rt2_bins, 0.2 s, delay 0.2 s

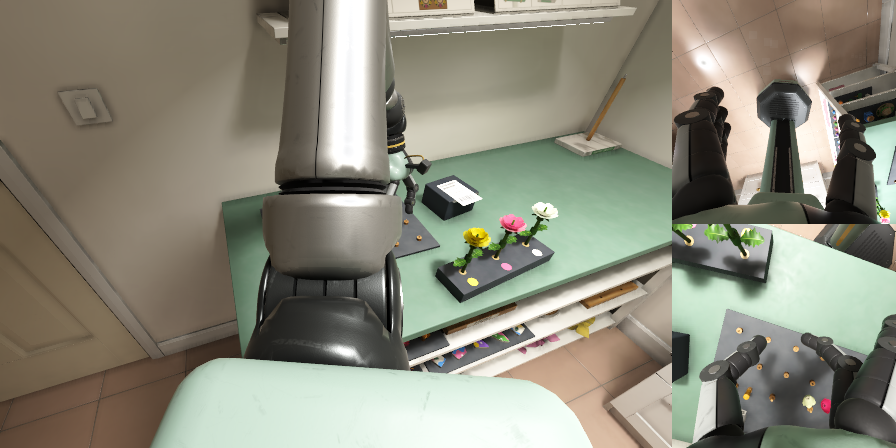R -53 -654 159, -24 27 -93, 69 72 3, 40, tips 0 -30 145, 23 102 129, 0 28 147, -23 103 129. L 484 33 294, 0 0 -100, 0 -100 0, 126, tips 0 76 145, 23 -74 147, 0 -74 147, -23 -74 147. Base. Head -86 41. Camera 58 -87 604, 5 -75 -65, -100 -7 0

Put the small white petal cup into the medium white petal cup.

0 168 113 116 128 129 174 173 128 128 128 128 128 128 128 128 128 128 128 128 128 128 128 128 128 128 0 128 128 128 128 128 128 128 128 128 128 128 128 128 128 128 128 128
